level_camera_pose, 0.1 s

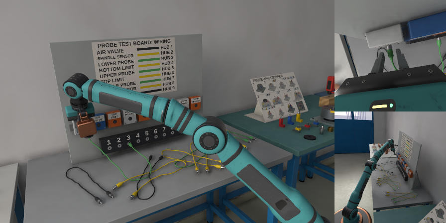R -402 387 1041, -17 93 34, 89 0 45, 33. Base. Camera 582, -2 30 95, 100 5 0
R400597510483593534589500545033 B500500500

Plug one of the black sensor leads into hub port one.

R401595508
